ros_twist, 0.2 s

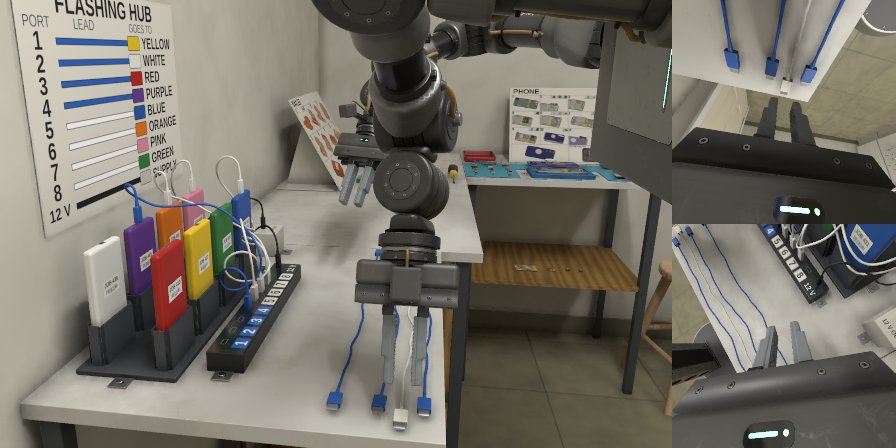R 508 -266 141, 25 54 -80, 92 -39 2, 19. L 411 190 56, 2 42 -91, -100 5 0, 19. Base. Camera 416 777 394, 11 -95 -28, -99 -11 0

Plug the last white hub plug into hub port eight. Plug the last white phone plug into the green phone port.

right_twist: {linear: {x: -0.077, y: -0.045, z: -0.056}, angular: {x: -0.60, y: 0.16, z: 0.23}}
right_gripper: {position: 0.019}
left_twist: {linear: {x: 0.000, y: 0.000, z: 0.000}, angular: {x: 0.00, y: 0.00, z: 0.00}}
left_gripper: {position: 0.019}
cmd_vel: {linear: {x: 0.000, y: 0.000}, angular: {z: 0.00}}
